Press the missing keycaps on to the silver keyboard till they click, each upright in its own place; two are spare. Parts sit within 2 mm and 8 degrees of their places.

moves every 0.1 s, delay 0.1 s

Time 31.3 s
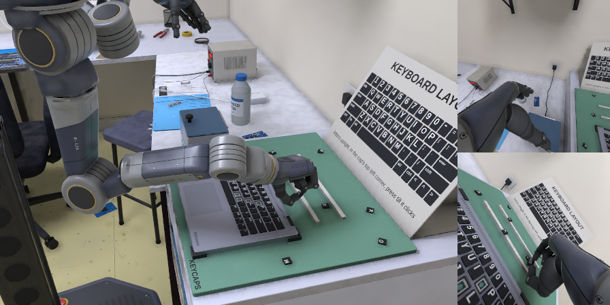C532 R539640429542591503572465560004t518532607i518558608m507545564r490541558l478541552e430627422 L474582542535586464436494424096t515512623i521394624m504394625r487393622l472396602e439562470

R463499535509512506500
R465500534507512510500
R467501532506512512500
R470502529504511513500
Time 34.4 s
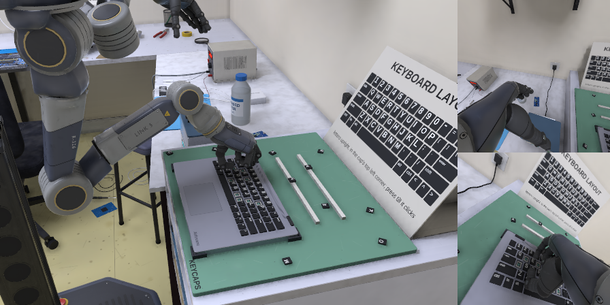C532 R507643461506600501599494512015t517525608i517566608m507544566r490542559l478541553e417627420 L474582542535586464436494424096t515512623i521394624m504394625r487393622l472396602e439562470

R514486505502500485500t498483515i498518516m500500506r500498504l501498503
R511491504501500488500r500499503l500500502
R506500502501500493500t500493507i500504506m500500502l500500502
R501507501i500502502r500500502
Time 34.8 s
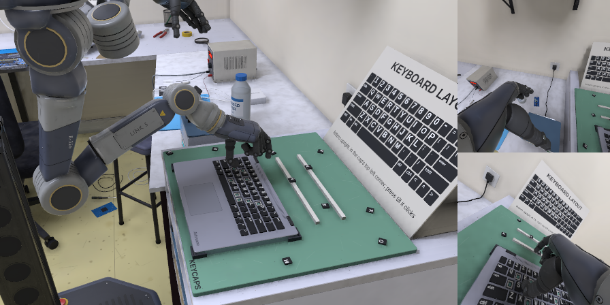C532 R513638463524597503596476512043t515507622i515588623m506543573r490539563l479538557e415626420 L474582542535586464436494424096t515512623i521394624m504394625r487393622l472396602e439562470

R499510500t500498501m500500501l501500502
R499510499
R499512499r500501501l500501501
R499516499t500498500r500501501l500501501
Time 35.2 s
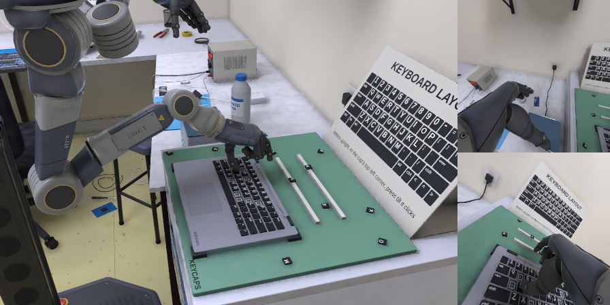C532 R514640464526596504596474512045t515506624i515590625m506543574r490539565l479538559e413626420 L473582542535586464436494424096t515512623i521394624m504394625r487393622l472396602e439562470

R500516499
Rt501496501
Rt501494501
Rt501493501
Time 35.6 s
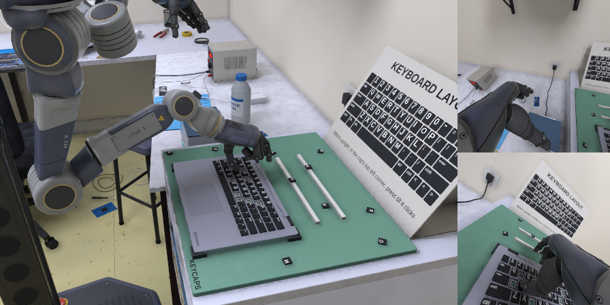C532 R513640464525597504596475512044t515507623i515590625m506543574r490540566l479539560e413626420 L473582542535586464435494424096t515512623i521394624m504394625r487393622l472396602e439562470

R501514499t501496499i500497495
R500506499t501504493i501488483
R501498498t501509484
R508489492502503495500t501509485i501491488
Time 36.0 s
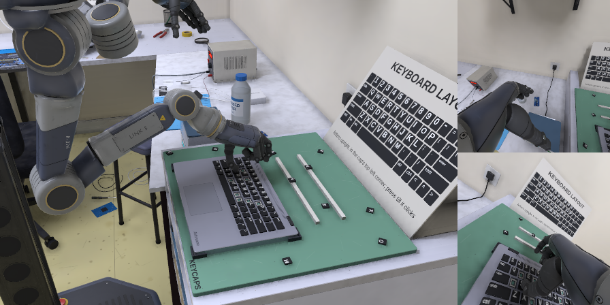C532 R513641463524597504596476512038t516509620i515580614m506543574r490540566l479539560e414626420 L474583542535586464436494424096t515512623i521394624m504394625r487393622l472396602e439562470

R514485484505505494500t500509490i501491497
R521488475506506493500t501509496i501493499
R529492469506507492500t501510499
R534496465504508493500i500498500
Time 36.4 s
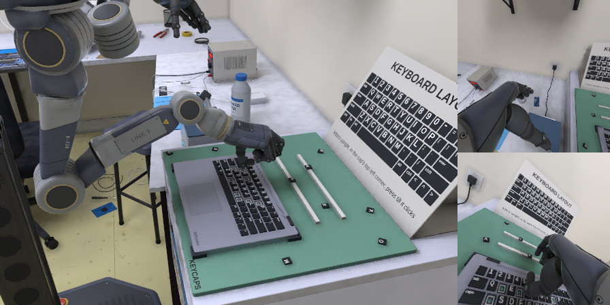C532 R522636455532594508594467503020t517521607i517570608m506543574r490540566l479539560e414626421 L474582542535586464436494424096t515512623i521394624m504394625r487393622l472396602e439562470

R537497464502509493500t500501499i501495499m500500499r500500499l500500499
R537499464501509494500t499496500i500497501m499500500r500500501l500499500
R537500464500509496500t500501500i500498500l500499500
R537500463500509497500m500500501r500500501l500500501
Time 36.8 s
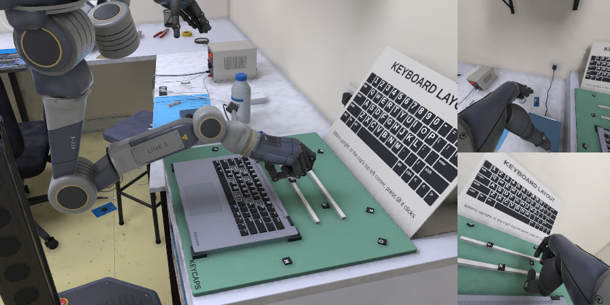C532 R539636439541591506591460489016t516524606i517567608m506543574r490540566l479539559e421627422 L474582542535586464436494424096t515512623i521394624m504394625r487393622l472396602e439562470

R537501464500509499500i500499500
R537503464499509503500t501507497i502492497m500500499r500500498l500501498e540497490
R537504464499508506500t500501500i500499500m500501500r500500499l501500500e546494486
R537504465500508511500m500500501
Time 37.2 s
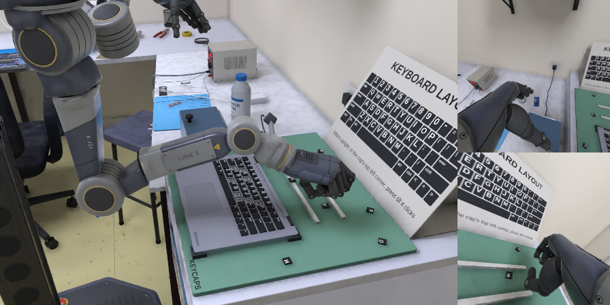C532 R554637425541591501589460479011t517528606i518565607m506543574r490540566l478539560e436627420 L474582542535586464436494424096t515512623i521394624m504394625r487393622l472396602e439562470

R535505468501508515500m500500501r500500501
R531505472502507516500
R526506477502506516500i500501500
R520506483501505514500
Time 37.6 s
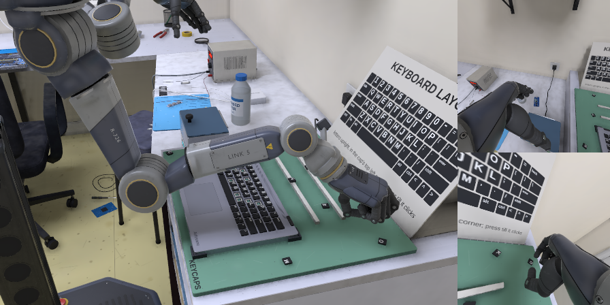C532 R571640409518598499593483467012t517528607i517565608m506544575r490540566l479539560e460620414 L474582541535586464436494424096t515512623i521394624m504394625r487393622l472396602e439562470

R514505488501504512500
R507504493501503508500
R503504497500502505500
hold
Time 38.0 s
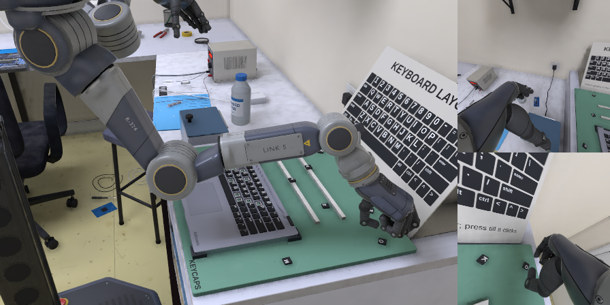C532 R576643405502600500592499462012t517528607i518566608m506544575r490540566l479539560e474611412 L474582541535586464436494424096t515512623i521394624m504394625r487393622l472396602e439562470

R499500500500500501500
R499500500500500500500
hold
hold
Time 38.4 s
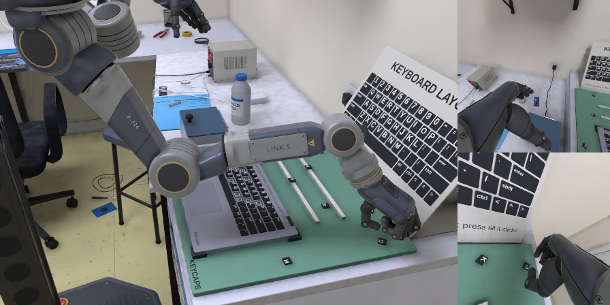C532 R577644404500600500592500461012t517528607i518566608m506544575r490540566l479539560e475610412 L474582541535586464436494424096t515512623i521394624m504394625r487393622l472396602e439562470

hold
R499506500500498500500
R499513500500497500500
R498514500
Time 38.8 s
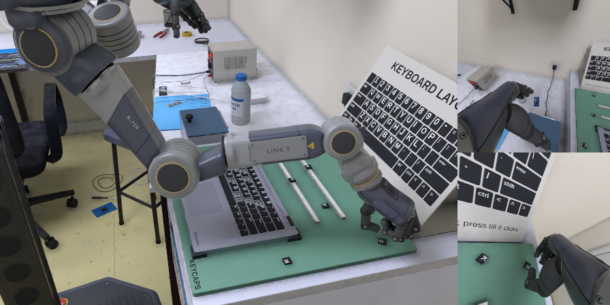C532 R577646404500600500593500463012t517528607i518566608m506544575r490540566l479539560e475610412 L474582541535586464436494424096t515512623i521394624m504394625r487393622l472396602e439562470

R498511500
R499506500
R499503501
hold
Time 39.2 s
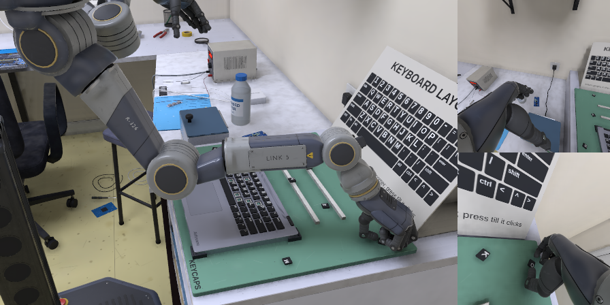C532 R577651404500600500593500464012t517528607i518566608m506544575r490540566l479539560e474611412 L474582541535586464436494424096t515512623i521394624m504394625r487393622l472396602e439562470

hold
hold
Rt501505500i501495500
hold
Ri500495500
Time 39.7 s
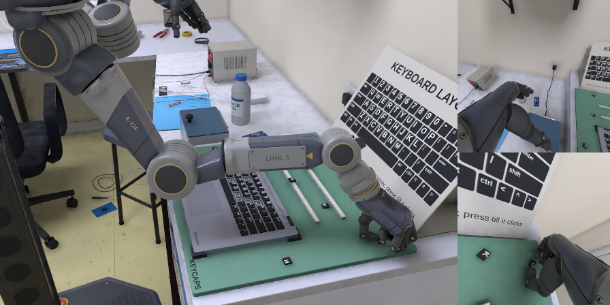C532 R577651404500600500593500464009t517530607i518564608m506543574r490540566l479539560e474611412 L474582541535586464436494424096t515512623i521394624m504394625r487393622l472396602e439562470

Ri500495500
Rt500501500i500495500
Rt500502500i501495500
Rt500499499i500499499
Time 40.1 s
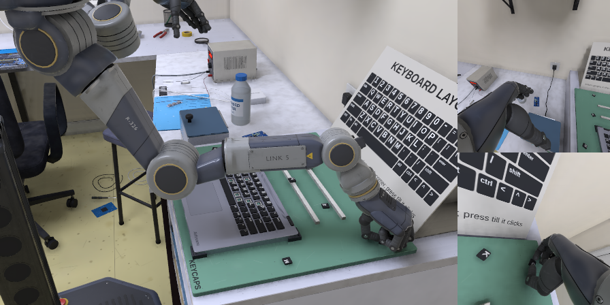C532 R577651404500600500593500464004t518532607i518559608m506543574r490540566l479539560e474611412 L474582541535586464436494424096t515512623i521394624m504394625r487393622l472396602e439562470

Rt500502498i500498498m500500498r500500498l500500498
Rt500503498i500497498m500500497r500500497l500500497
Rt500504498m500500497
R499497500i501496498m500500497r500500497l501500497
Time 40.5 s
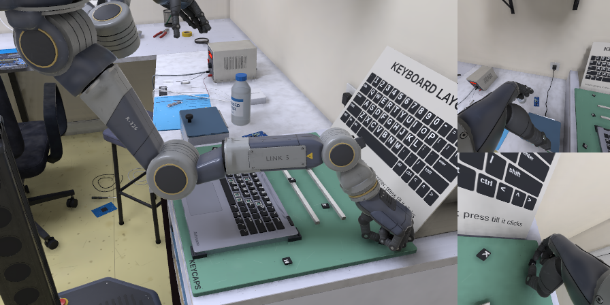C532 R577651404500600500593500464003t518533607i518559608m506543572r490540564l479539558e474611412 L474582541535586464436494424096t515512623i521394624m504394625r487393622l472396602e439562470

R499493500i501495498m500500497r500500497
R498491501500498499500m500500497l501501498
R497493501500495497500m500500497r500500497l500500498
R495495501499491496500
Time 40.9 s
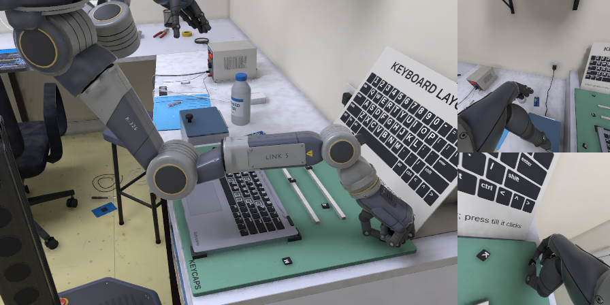C532 R577649404501600500594499466003t518533606i518559608m506544569r490540561l479539555e474611412 L474582541535586464436494424096t515512623i521394624m504394625r487393622l472396602e439562470

R493495503498487495500m500500497r500501498l500501498
R491495504498485493500
R490495504498484492500
R489495504498483493500m500501499r499501499l500501499
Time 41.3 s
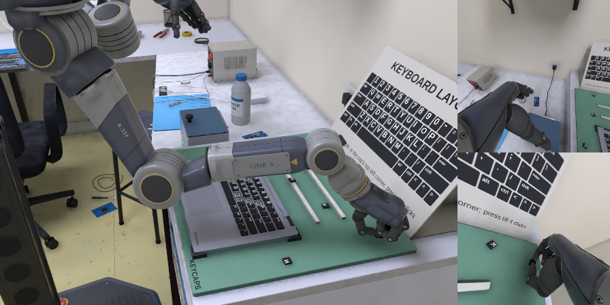C532 R574647405510599499598490485003t518533606i518559608m506544565r491541559l479540553e468615411 L474582541535586464436494424096t515512623i521394624m504394625r487393622l472396602e439562470

R489495505497482493500
R488496505496482493500
R488497505496483493500
R488497505496483494500
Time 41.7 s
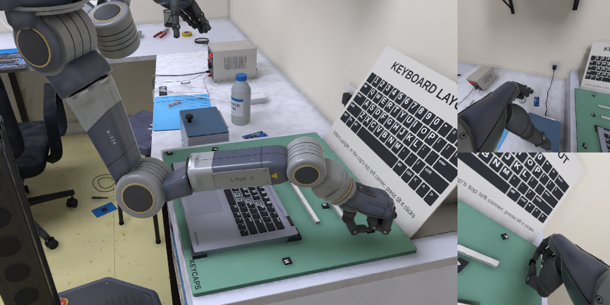C532 R571645407520598498598480509004t518533606i518559608m506544565r490541558l479541552e460619409 L474582541535586464436494424096t515512623i521394624m504394625r487393622l472396602e439562470

R487497506495482494500
R487497506495482494500
R487498506494482495500
R487497505494483495500
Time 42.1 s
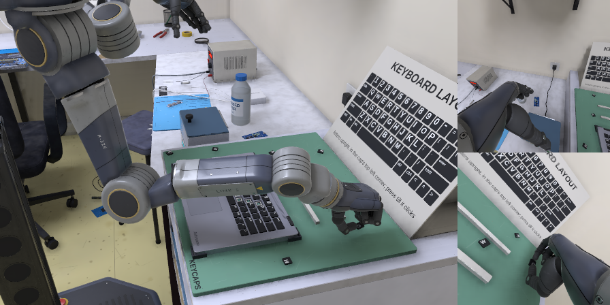C532 R566645409530595497589473536004t518533606i518559608m506544565r490541558l479541552e454621408 L474582541535586464436494424096t515512623i521394624m504394625r487393622l472396602e439562470

R487498506494483496500
R487498506493482496500
R487498505493482496500
R487498505493482497500
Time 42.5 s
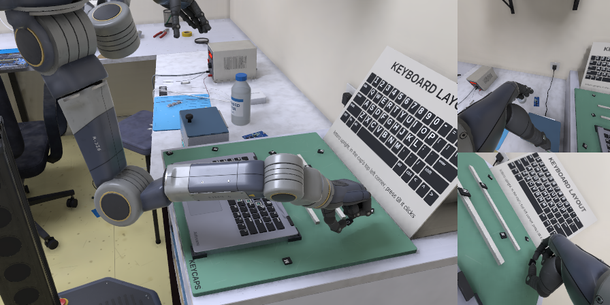C532 R560644412538592497572473564004t518533606i518559608m506544565r490541558l479541552e451622407 L474582541535586464436494424096t515512623i521394624m504394625r487393622l472396602e439562470

R487497506493483498500
R487497506493483498500e500497492
R487498506493482498500
R487498506492482499500
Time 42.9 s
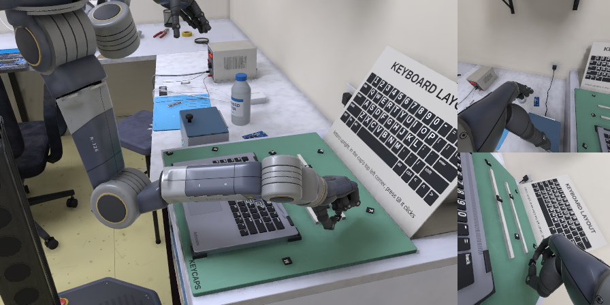C532 R555643414542591497551478583004t518533606i518559608m506544565r490541558l479541552e450622405 L474582541535586464436494424096t515512623i521394624m504394625r487393622l472396602e439562470

R486498506492483500500
R486498506492483500500
R487498506492483501500
R487498506493482501500
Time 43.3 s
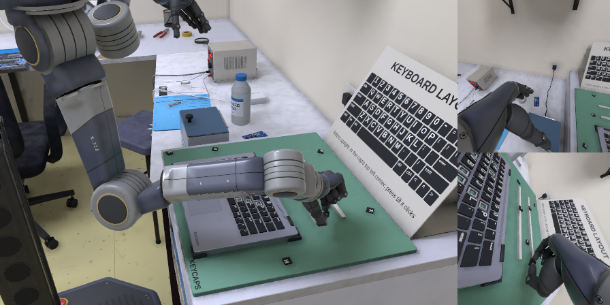C532 R550643417544590498527489596004t518533606i518559608m506544565r490541558l479541552e451621403 L474582541535586464436494424096t515512623i521394624m504394625r487393622l472396602e439562470

R487499506493482501500
R487499506492483501500
R487498506492483501500
R487498506492483501500
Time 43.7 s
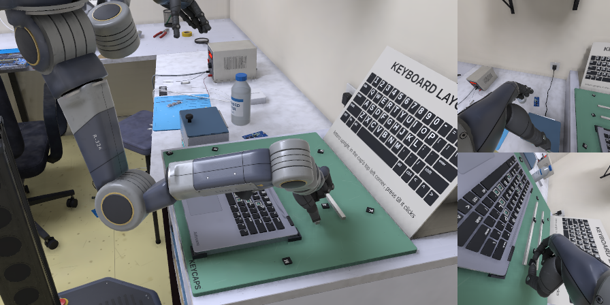C532 R545642419543590499501501600004t518533606i518559608m506544565r490541558l479541552e454619400 L474582541535586464436494424096t515512623i521394624m504394625r487393622l472396602e439562470

R487498506493482501500
R487499507493482502500
R488499506493483502500
R488499506493483502500
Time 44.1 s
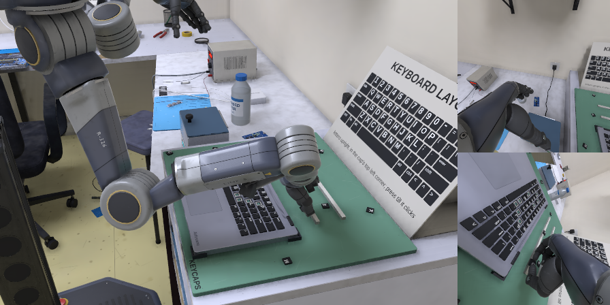C532 R539642422542591500474512596004t518533606i518559608m506544565r490541558l479541552e457617398 L474582541535586464436494424096t515512623i521394624m504394625r487393622l472396602e439562470

R488498506493483503500
R487499506493482504500
R487499506493482504500t501502499i501495497r500501499
R488499506493483504500e511491494
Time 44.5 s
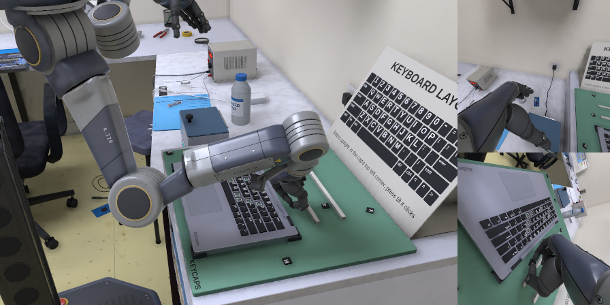C532 R534642424538593501449520583004t518533606i518559608m506544565r490541558l479541552e461614396 L474582541535586464436494424096t515512623i521394624m504394625r487393622l472396602e439562470

R489499506494483504500
R488499506495482505500e512490494
R488499506495482505500e513486490
R489500505495483505500e514482486
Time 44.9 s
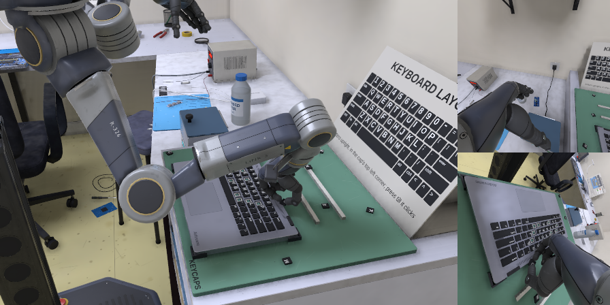C532 R529642427531595502427523564004t519532607i519558608m506544565r490542557l479541552e466610394 L474582541535586464436494424096t515512623i521394624m504394625r487393622l472396602e439562470

R489500505495483505500e515480486
R489500505495482506500e516479489
R489499506496482506500e517478491
R489500506497483506500e518478493
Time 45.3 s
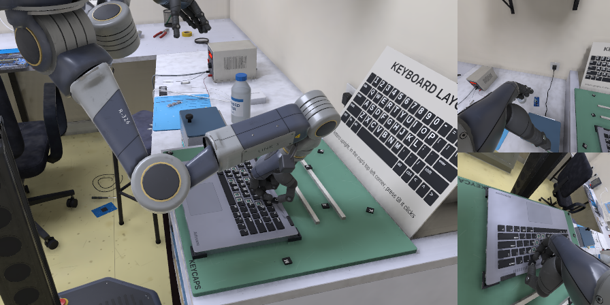C532 R525642429523597501411520541004t519532607i519558608m506544565r490542557l479541552e472602388 L474582541535586464436494424096t515512623i521394624m504394625r487393622l472396602e439562470

R489501505497483506500e518477495
R490500505497482506500e519476498
R490500505497482506500e520476502
R490501505497482506500t499503498e519477504
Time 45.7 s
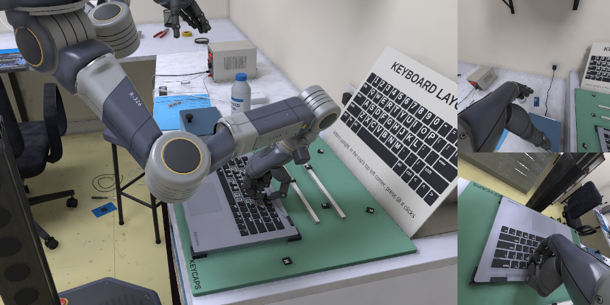C532 R520643431513599501402513514004t519532607i519558608m506544565r490542557l479541552e479592385 L474582541535586464436494424096t515512623i521394624m504394625r487393622l472396602e439562470

R491502505498482506500e519477507
R493503504499484506500e517479509
R494502503499487505500e515482510
R496502502499490504500e511487509
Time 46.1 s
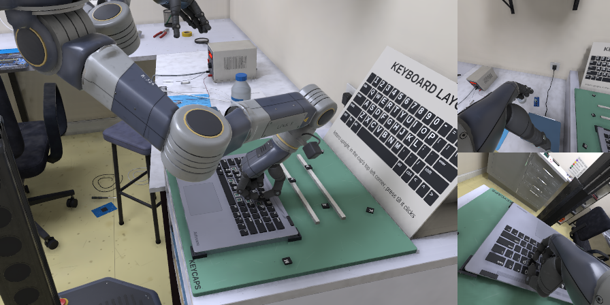C532 R517645433504600501401504488004t518532607i519558608m506544565r490542557l479541552e487582388 L474582542535586464436494424096t515512623i521394624m504394625r487393622l472396602e439562470

R497502501500492503500e508491507
R498501501500495502500
hold
hold
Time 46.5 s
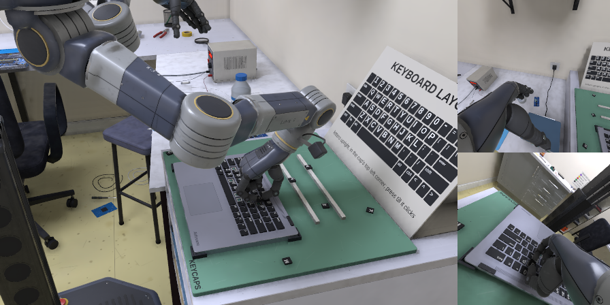C532 R516645433500600500402500478004t518532607i519558608m506544565r490542557l479541552e490578390 L474582541535586464436494424096t515512623i521394624m504394625r487393622l472396602e439562470

R498500501e502496501
R498501501e503494501
hold
hold
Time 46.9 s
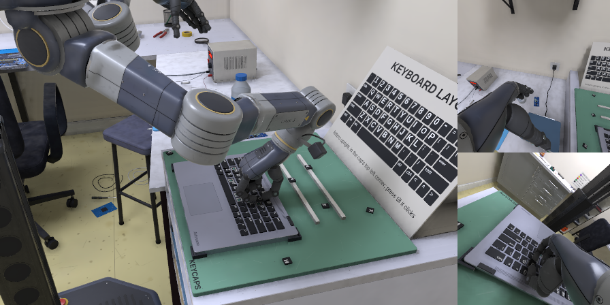C532 R516646433500600500402500478004t518532607i519558608m506544565r490542557l479541552e491576390 L474582541535586464436494424096t515512623i521394624m504394625r487393622l472396602e439562470

R499499500
hold
Ri500497499
R498502500t500501500i500499500
R498504500500499500500t500499500i500501500e502496502
Rt500497500i500502499e504492502
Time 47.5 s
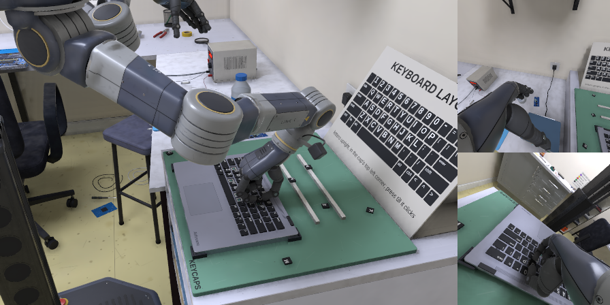C532 R516646433500600500402500478004t518532607i518559608m506544565r490542557l479541552e491577390 L474582541535586464436494424096t515512623i521394624m504394625r487393622l472396602e439562470

R499498501t500496500i500504500
R496491500500500502500t499491501i499511500m500499504r500499502l500499502e503493501
R493484499499500505500t498484501i498518500m500500506r500499504l500499504e505487502
R487481497498500510500t496484508i497523512m500500506l500499503e507482504
